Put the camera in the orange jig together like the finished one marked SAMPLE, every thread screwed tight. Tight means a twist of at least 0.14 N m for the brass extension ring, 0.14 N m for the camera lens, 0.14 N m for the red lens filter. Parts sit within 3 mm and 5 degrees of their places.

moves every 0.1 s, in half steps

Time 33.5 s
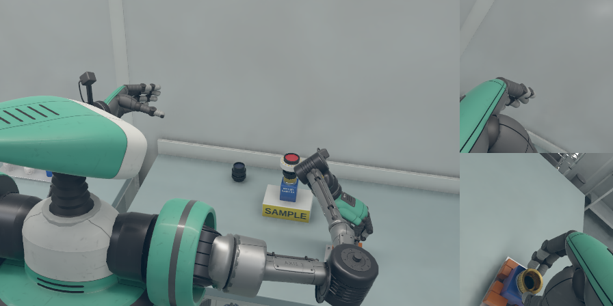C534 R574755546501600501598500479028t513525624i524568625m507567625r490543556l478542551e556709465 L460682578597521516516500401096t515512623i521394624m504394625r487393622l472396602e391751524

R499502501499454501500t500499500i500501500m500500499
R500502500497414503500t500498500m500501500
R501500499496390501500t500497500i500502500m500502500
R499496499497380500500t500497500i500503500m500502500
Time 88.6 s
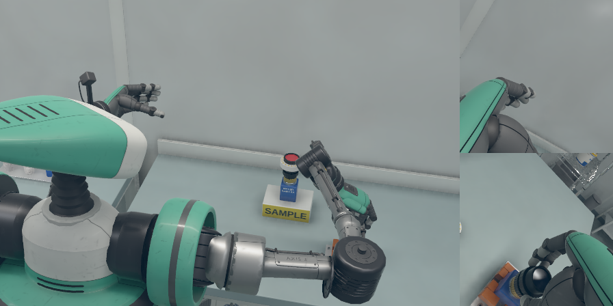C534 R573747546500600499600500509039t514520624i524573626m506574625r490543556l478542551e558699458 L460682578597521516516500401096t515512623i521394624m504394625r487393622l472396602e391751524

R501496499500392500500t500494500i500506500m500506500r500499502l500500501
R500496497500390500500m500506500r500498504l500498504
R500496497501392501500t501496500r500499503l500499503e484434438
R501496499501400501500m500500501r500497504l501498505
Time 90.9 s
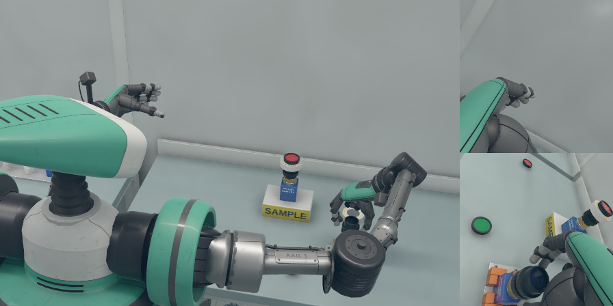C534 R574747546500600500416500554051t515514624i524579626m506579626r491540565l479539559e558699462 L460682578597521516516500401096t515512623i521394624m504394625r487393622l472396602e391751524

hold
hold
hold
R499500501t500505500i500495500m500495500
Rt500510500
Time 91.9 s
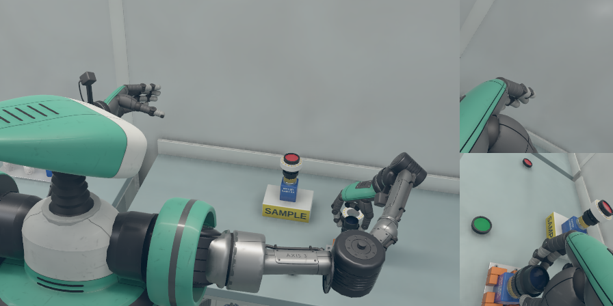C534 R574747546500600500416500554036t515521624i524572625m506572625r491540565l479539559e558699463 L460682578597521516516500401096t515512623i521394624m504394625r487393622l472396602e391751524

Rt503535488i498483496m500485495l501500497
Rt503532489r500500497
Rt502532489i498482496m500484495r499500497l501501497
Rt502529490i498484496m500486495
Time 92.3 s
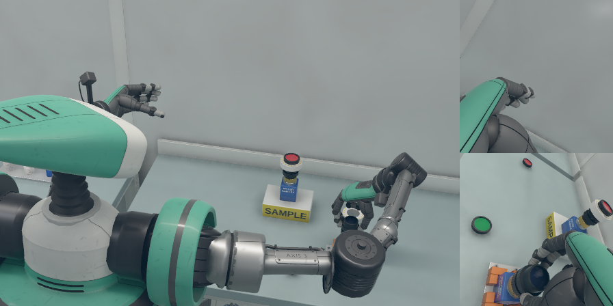C534 R574747546500600500416500554034t515523624i524572625m506571625r490540561l479540555e558699463 L460682578597521516516500401096t515512623i521394624m504394625r487393622l472396602e391751524

Rt501526492i498486497m500488496r500500497l500500498
R499498501501506499500t501522494i499489497m500490497r500501497l500500498
R499498501501524499500t501519496i499490498m500492498l500500498
R499498499500544500500t501516496i499491498m500493498r500501498l500501498
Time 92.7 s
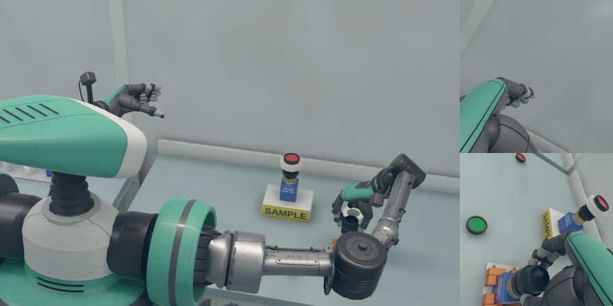C534 R574747546500600500419500559034t515522624i525571625m506571625r490541558l479540553e558698460 L460682578597521516516500401096t515512623i521394624m504394625r487393622l472396602e391751524

R499498499500560500500t501515497i498492499m500494498r500501498
R499498499501568499500t502514497i498493499l500501499
R499498499501572499500t502515497r499501499l500501499
R499498499501568499500r499502499
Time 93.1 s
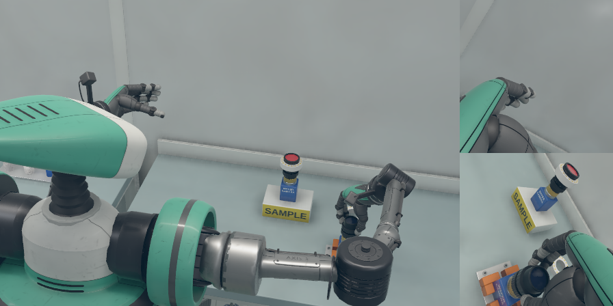C534 R574747545500600499458501591035t514521624i524571625m506571625r490542556l478541551e558690448 L460682578597521516516500401096t515512623i521394624m504394625r487393622l472396602e391751524

R499498499503560500500t503516496i499492498m500493498l500501500
R499498501503546500500t502510498i499495499m500496499r500501500
R499496501500526500500t500502500i500499500m500499500r500499500l500499500
Rt500499500i500501500m500501500l500499500
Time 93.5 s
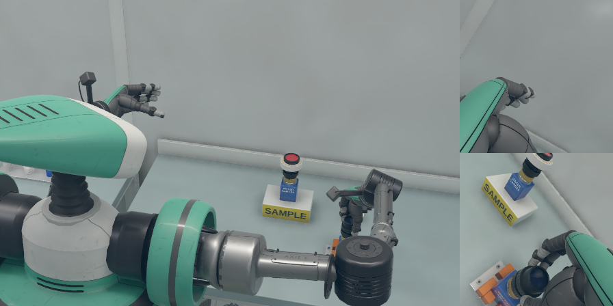C534 R574747545500600500484500599037t514520624i524572626m506571625r490542556l478541551e557684443 L460682578597521516516500401096t515512623i521394624m504394625r487393622l472396602e391751524

Rt500499500i500502500m500502500r500499500
Rt500499500i500502500m500502500
Rt500498500i500503500m500503500
Rt501496500i500505500m500505500r500499502l501499502
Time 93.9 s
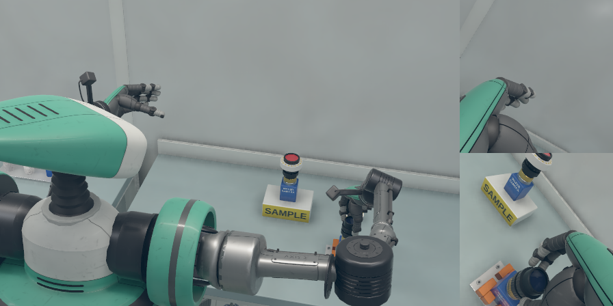C534 R574747546500600500484500599042t514517624i524575626m506575625r490542556l478541551e557684443 L460682578597521516516500401096t515512623i521394624m504394625r487393622l472396602e391751524

Rr500499506l501499503
Rt501498500l501499506
Rt501503500i500498500m500498500r500499508l501499507
R500500497t501506500i500495500m500495500
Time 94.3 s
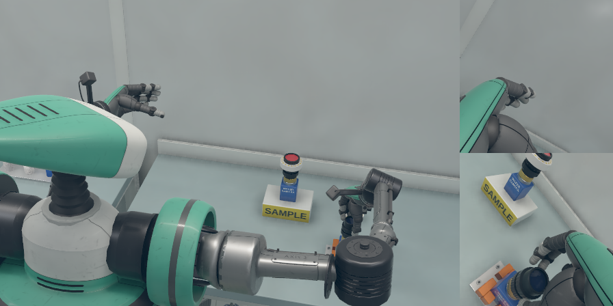C534 R574747546500600500484500599045t515517624i524577626m506576625r490540564l479539558e557684443 L460682578597521516516500401096t515512623i521394624m504394625r487393622l472396602e391751524

R499502499i500495500m500495500r500500503
R499502499t500505500i500495500m500495500
Rt500502500i500499500m500499500
Rt501514497i499494499m500494498r500500499l500500499
Rt502528492i498487497m500488496r500500497l500500497
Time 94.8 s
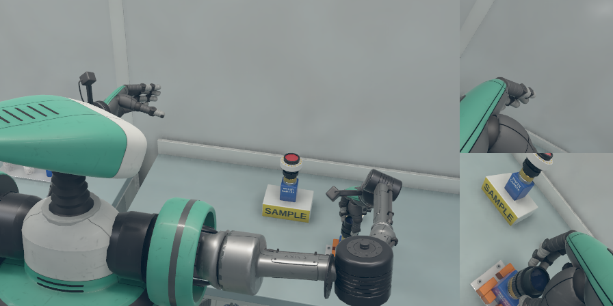C534 R574747545500600500484500599036t515521624i524572625m506572625r490540566l479539559e557684443 L460682578597521516516500401096t515512623i521394624m504394625r487393622l472396602e391751524

R500500500500516500500t503534488i498484495m499484494l501500497e498500491
R500500500501534499500t503530490i498486496m499485495r500500497
R499500501501550499500t503529491i498485496m500484495r500500497l501501497
R499498501501560499500t503526492i498486496m500486495
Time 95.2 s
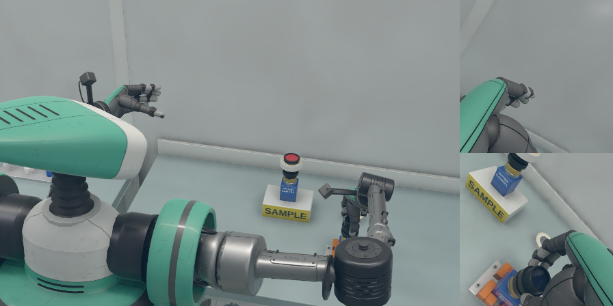C534 R574747545501600500504500600033t515523624i524571625m506571625r490540562l479539556e556682440 L460682578597521516516500401096t515512623i521394624m504394625r487393622l472396602e391751524

R499500501501566501500t503524493i499488497m500487496r500500497l500500498
R499500501501566501500t503520495i499490498m500490497r500501497l500500498
R499500501501566499500t502518496i499491499m500491498l500500498
R497500503501566499500t502516496i498492498r500501498l500501498
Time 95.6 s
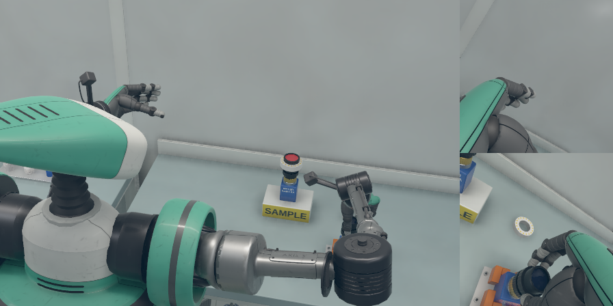C534 R574747545500600500547500589034t514522624i524570625m506572625r490541558l479540553e555680440 L460682578597521516516500401096t515512623i521394624m504394625r487393622l472396602e391751524

R497500503501568499500t502515497i498493499m500492498r500501498
R497500503500568500500t503513497l500501499
R499500501500568500500t504514497r500501499l500501499
R497502500500566500500r499501499
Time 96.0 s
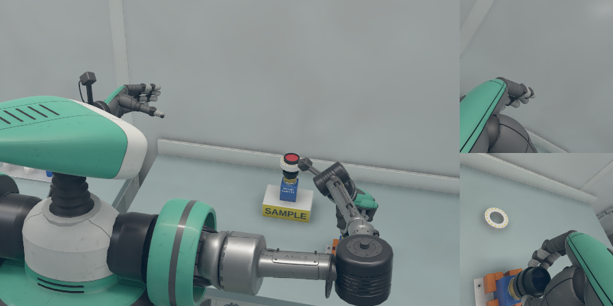C534 R573747545500600500578500563035t513522624i524570626m506572626r490542557l478541551e557686445 L460682578597521516516500401096t515512623i521394624m504394625r487393622l472396602e391751524

R496502501500562500500t505515497r499501499
R496502501499554501500t505513498i499494499m500493498
R496500501499536501500t503505499i500498499m500497499
Rt501499500i500501500m500499500r501500500
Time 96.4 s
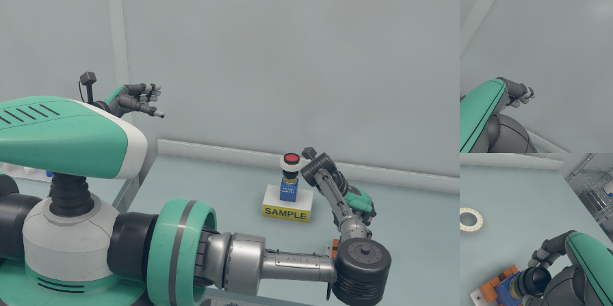C534 R573747546500600500596500527035t511522624i524570626m506573626r490542556l478541551e558695453 L460682578597521516516500401096t515512623i521394624m504394625r487393622l472396602e391751524

Rt501498500m499500500
Rt501498500i499502500m500501500
Rt501498500i499502500
R499500499t500496500i500505500m500503499r500499501l500500501
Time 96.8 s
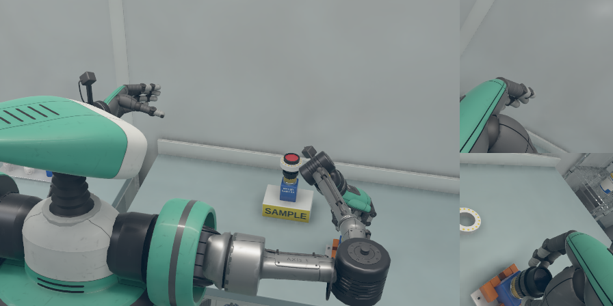C534 R573747546500600500597500525040t512519624i523573626m506576626r491542556l478542551e558695453 L460682578597521516516500401096t515512623i521394624m504394625r487393622l472396602e391751524

Rt501496500i500507499m500504499r499499502l500499501
Rt502497500r499498506l501498505
Ri500502500m501501500l500499504
R501498499500492500500
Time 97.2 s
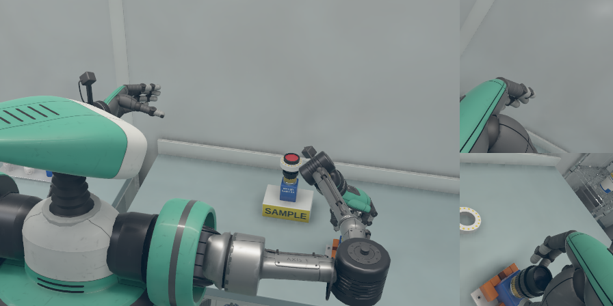C534 R573747546500600500597500525049t514516624i524580625m506579625r490540561l478540555e558695453 L460682578597521516516500401096t515512623i521394624m504394625r487393622l472396602e391751524

R503498497500480500500t501499500i500499500m500499500r500500502l500500502
R503500497500466500500i500499500r500500502
R503498497500458500500t501500501r500500502
R501498499500452500500r500500502l501500502
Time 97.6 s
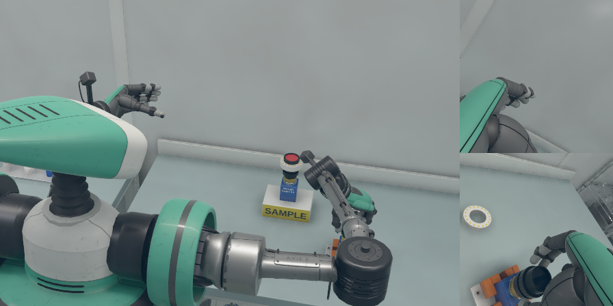C534 R573747545500600499590500544049t515515624i524579625m506579625r490540564l478540557e558690449 L460682578597521516516500401096t515512623i521394624m504394625r487393622l472396602e391751524

R501498499500452500500t500502500i500499500m500499500r500500502l501499503
R500500500500452500500t500505500i500493500m500493500
R501498499500452500500t500505500i500495500m500495500e493476474
R501498499501466501500t500504500i500495500m500495500
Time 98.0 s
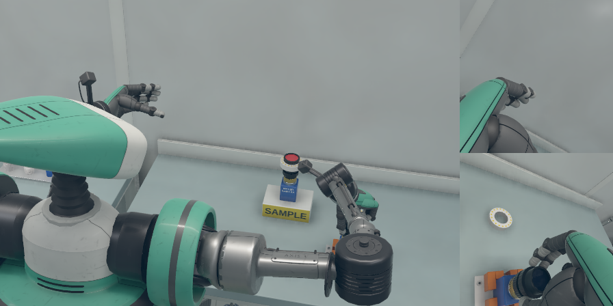C534 R574747545501600499570500571040t515519624i524573625m506574625r490540566l479539560e557683443 L460682578597521516516500401096t515512623i521394624m504394625r487393622l472396602e391751524

Rt500504500i500495500m500495500
Rt501510498i500496499m500496499l500500499
Rt502524493i499489497m500490496r500500497l500500498
R500500500500514500500t503536487i498483495m500484493l501500497
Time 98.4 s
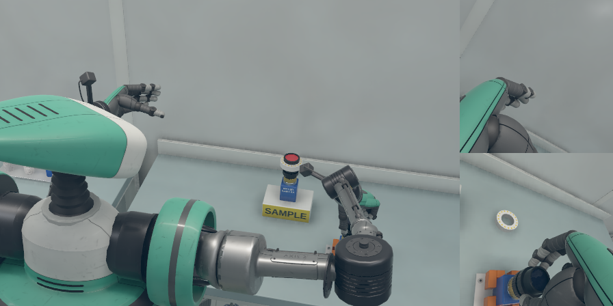C534 R574747545500600500565500576035t515522624i524571625m506571625r490540565l479539559e556682442 L460682578597521516516500401096t515512623i521394624m504394625r487393622l472396602e391751523

R500500500500534500500r500500497
R499500501500544500500t504535488i497482495m499482494r500500497l501501497
R499500501500542500500t506533489i497483496m499483494
R500500500500540500500t509530490i498485496m499484494r500500497l500500498
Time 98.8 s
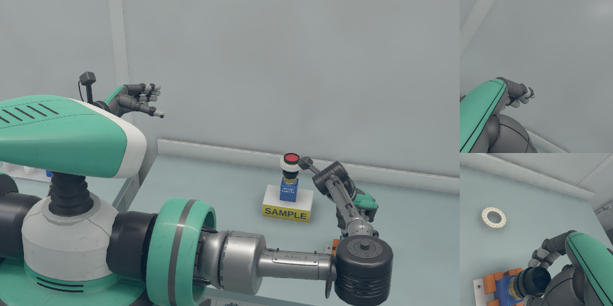C534 R573747545500600500582500558033t509523624i524570625m506572625r490540561l479540555e557686445 L459682578597521516516500401096t515512623i521394624m504394625r487393622l472396602e391751523

R499500499500540500500t511526492i498488497m499487496r500501497l500500498
R499500499499544499500t511522494i498490498m499489497l500500498
R499500499499546499500t509518496i498492498m499491497r500500498
R499500501500534500500t503507499i499496499m500496499r500499500
